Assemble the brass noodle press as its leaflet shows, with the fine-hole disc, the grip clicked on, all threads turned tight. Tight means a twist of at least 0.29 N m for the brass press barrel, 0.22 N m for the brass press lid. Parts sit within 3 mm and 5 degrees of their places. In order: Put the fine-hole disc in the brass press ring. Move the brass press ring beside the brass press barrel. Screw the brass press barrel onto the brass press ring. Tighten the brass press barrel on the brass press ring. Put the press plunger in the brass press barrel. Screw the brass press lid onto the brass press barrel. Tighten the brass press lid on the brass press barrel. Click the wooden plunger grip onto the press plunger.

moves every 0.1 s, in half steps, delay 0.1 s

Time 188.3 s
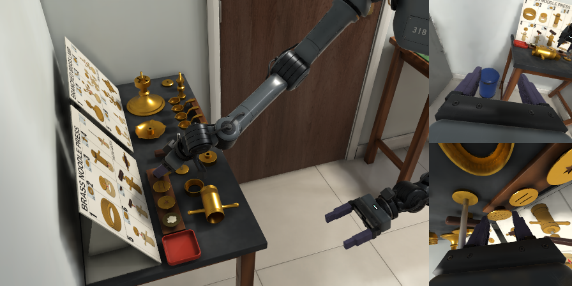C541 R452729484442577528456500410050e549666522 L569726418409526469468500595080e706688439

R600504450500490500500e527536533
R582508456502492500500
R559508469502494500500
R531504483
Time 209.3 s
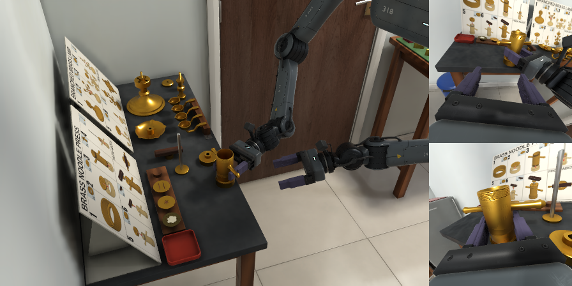C541 R497728478431499428428500569051e560681583 L537726472404526493493500600080e675688458

hold
hold
hold
R504500504
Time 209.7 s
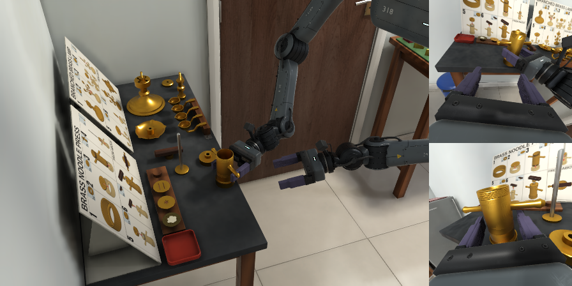C541 R496728478431499428428500569069e560681583 L537726472404526493493500600080e675688458

R519500519
R534498537500500496500
R538492542501500484500
R534482539501500472500
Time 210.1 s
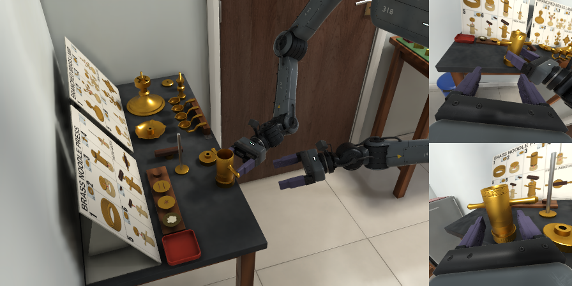C541 R503727484431503428428504569069e559680593 L537726472404526493493500600080e675688458

R515468519500504458500
R502460502502508444500 L494500500
R496454494501510440500 L470510509
R496454494503512440500 L441522521
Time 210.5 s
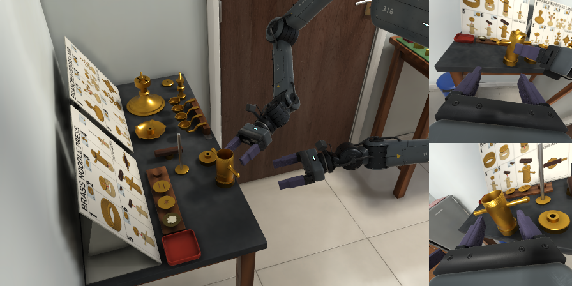C541 R505719486433530432439530573069e552673606 L535727473404526493493500600080e672689459

R496456496505516442500 L421530532
R496456496506518444500 L415532532
R498462496506520450500 L423528525
R498464498506520454500 L433522519
